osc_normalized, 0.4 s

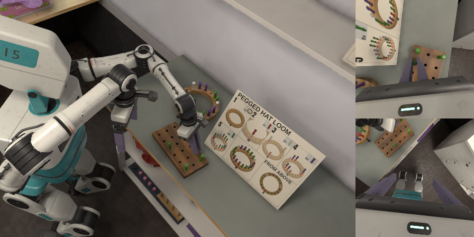R 372 -25 316, 0 0 -100, 0 -100 0, 128. L 619 131 57, 31 -13 -94, -38 -93 0, 15. Base. Camera 590 -592 1178, -6 61 -79, 98 19 8

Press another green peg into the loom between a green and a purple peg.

[0.000, 0.000, 0.000, 0.000, 0.000, 0.000, -1.00, 0.000, 0.000, 0.081, 0.000, 0.000, 0.000, 1.00, 0.000, 0.000, 0.000]
